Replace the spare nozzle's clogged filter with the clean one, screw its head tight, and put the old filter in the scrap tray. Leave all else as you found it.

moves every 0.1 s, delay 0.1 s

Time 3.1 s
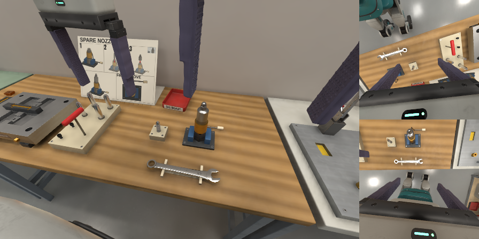C543 R524527282500600500594500465128e586494258 L461546324500600500406500535128e401487280

hold
R500497500 L500497500
R500490500e500491500 L500490500e500491500
R500482500e500482500 L500482500e500482500
R500477500e500478500 L500477500e500478500
R500476500e499478499 L500476500e501478499
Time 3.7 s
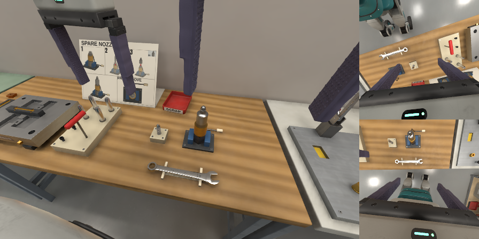C543 R524526282500600500594500465128e586494258 L461545324500600500406500535128e401487279

R500478500e499479499 L500478500e501479499
R500483500e501481500 L500483500e500481500
R500490500e503486501 L500490500e498485501
hold
R500500500
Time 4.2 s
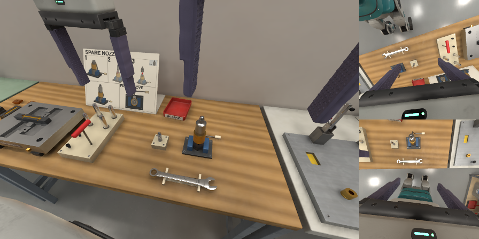C543 R524527282500600500594500465128e586494258 L461547324500600500406500535128e401487280

hold
hold
hold
hold
L498499500
L496499501500499499500
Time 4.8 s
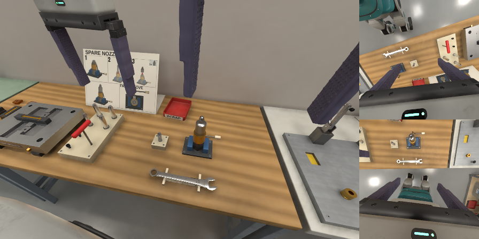C543 R524527282500600500594500465128e586494258 L460546324500600500406500535128e401487279

L493499501
L490498501501499498500e492502493
L487498501501498498500e490502489
L485498501501498497500e488504489
L484499501501498497500e486507489
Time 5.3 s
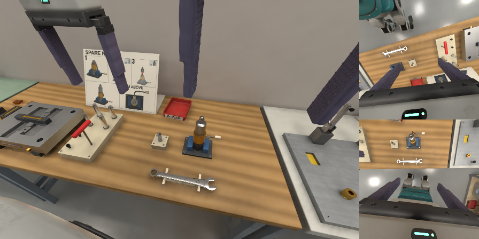C543 R524527282500600500594500465128e586494258 L454545325504600501405504532128e395489275

L482500500501497496500e485509488
L481501499501497496500e483511487
L480501499501498495500e483513487
L481503499500499494500e483516487
L482505498500500493500e482518487
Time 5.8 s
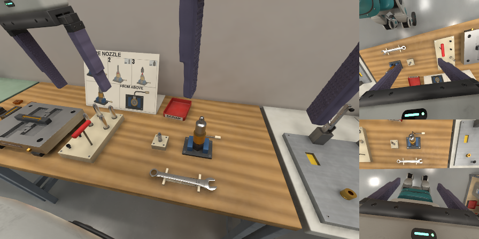C543 R524527282500600500594500465128e586494258 L444546325514599503405513528128e386497268

L484507497500500493500e482521488
L487510496500501493500e483523490
L491512496500502492500e484526492
L495513497500504491500e486528495
L499514496500506491500e488529498
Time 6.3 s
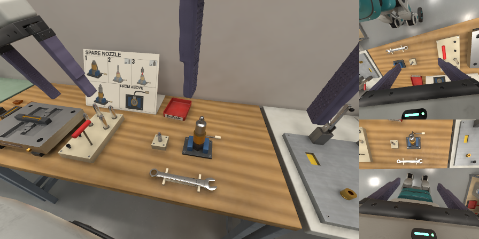C543 R524527282500600500594500465128e586494258 L438552323531595503409528532128e376511263

L504515496499507491500
L509515496500509491500e492532505
L515515496500511491500e495532509
L520514496501512492500e498530513
L523513495501514492500e501528517
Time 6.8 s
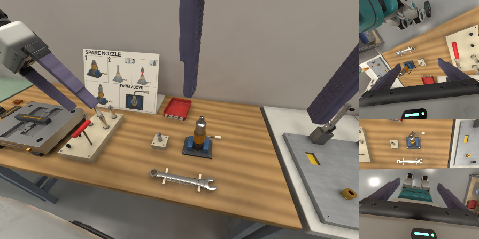C543 R524527282500600500594500465128e586494258 L444560321547588496423543547128e372528267

L527510495502515493500e503525520
L529508495503516494500
L531506494504517496500e510519526
Re501498500 L532505493504518497500e513514528
Re501499499 L532504492505519498500e514507527
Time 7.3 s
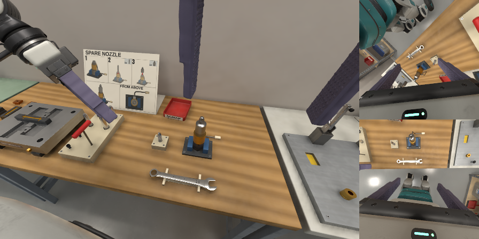C543 R524528282500600500594500465128e586494258 L460565318552584484447546571128e377540280

L531502491506519499500e516503528
Re500499499 L529501490506519501500e517498526
Re500500498 L527500490507518502500e518492525
Re499503501 L524500490508518503500e518489523
L520500490508517504500e518487520
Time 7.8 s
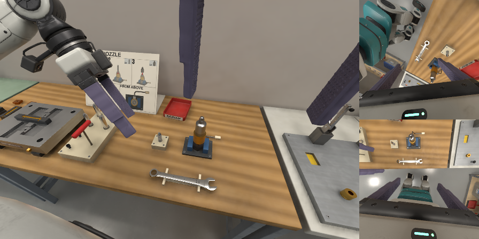C543 R524527282500600500594500465128e586494258 L476565312543588478476535591128e387537295

L517500491508516505500e519481518
L514501492508515506500e518478515
L511501494508514507500e517479513
L507501495508513507500e516479510
L505500496508511507500e515477507
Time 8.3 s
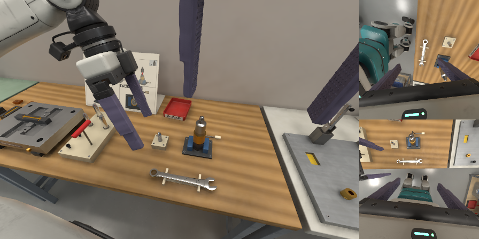C543 R524527282500600500594500465128e586494258 L483565308527594481498520598128e395529302

L503500498508510507500e515477505
L501500499507509508500e513477503
L499500500507507507500e511478500
L498500501506506507500e510481500
L497499502505506506500e509483499
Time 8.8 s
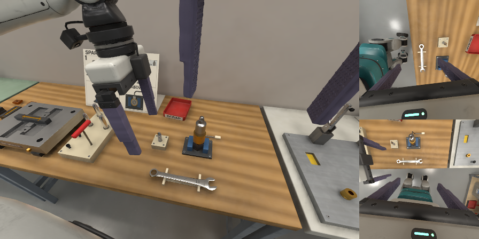C543 R524527282500600500594500465128e586494258 L483566308509599492514506599128e404514304

L498499502505505505500
L498499502504503505500e506487498
L497499502503502504500
L498499501503502503500e503490497
hold
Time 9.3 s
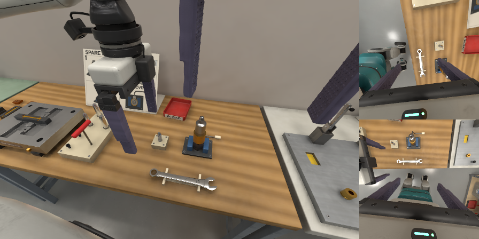C543 R524527282500600500594500465128e586494258 L482565309501600499520501598128e407509303

L499500500
hold
hold
hold
R504504503500511500460e506493491 L508507499500500500460
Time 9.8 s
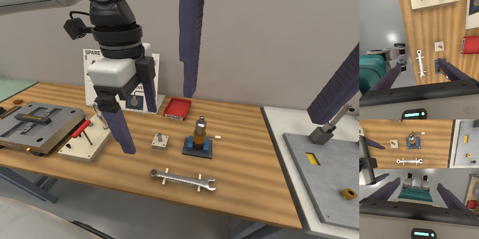C543 R524527282500600500594500465128e586494258 L482565309500600500521500598128e407507303

R509509506500523500460e510484481 L516516497500500500460
R513512508500532500460e511478473 L524526495500500501460
R515513509500538500500e510483476 L530533494
R516514510501540500460e510492484 L533538493500500499460
R516515510501540501462e510497489 L532541494500500499460
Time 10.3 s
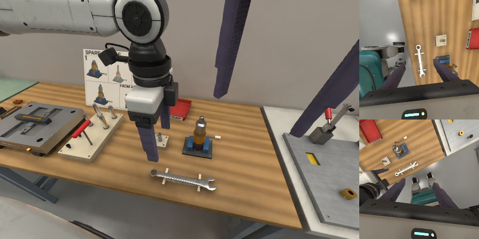C543 R531534287500600500556500417088e591486247 L495580306499600500520501598078e421508310

R516515510500541501500e509497490 L527543495500500499467
R516515510500541500500 L522543496
R515515510500540500500 L515543497
R515515510500541500500 L509543498
R516515509500541500500e504496492 L505543499e512517507
